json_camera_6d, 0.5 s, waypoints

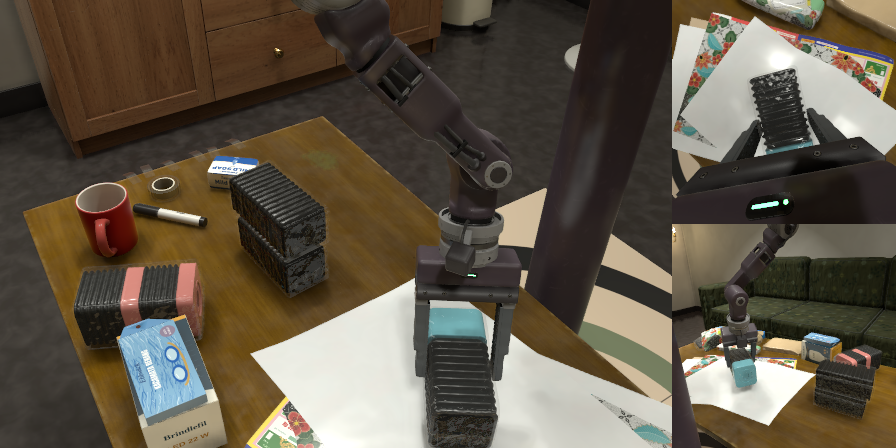R 145 168 792, -1 93 36, -100 -3 7, 77. Camera 720, -2 -77 -64
{"arm": {"position": [0.145, 0.168, 0.792], "rotation": [-0.074, 0.358, -0.931, -0.997, -0.035, 0.066], "gripper": 0.077}}

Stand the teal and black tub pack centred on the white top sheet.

{"arm": {"position": [0.145, 0.181, 0.804], "rotation": [-0.075, 0.350, -0.934, -0.997, -0.034, 0.067], "gripper": 0.075}}
